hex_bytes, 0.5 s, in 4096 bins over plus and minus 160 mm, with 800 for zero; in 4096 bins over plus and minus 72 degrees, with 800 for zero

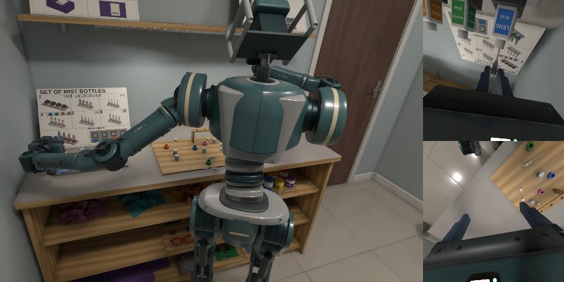R 229 407 1161, 0 100 0, -99 0 17, 110. L -600 518 961, -11 9 99, -99 0 -11, 17. Base. Camera 663, 3 44 90, 100 -8 0

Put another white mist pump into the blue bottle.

8008008008008008000009AE80381E7F27FB7FFDFB800800800
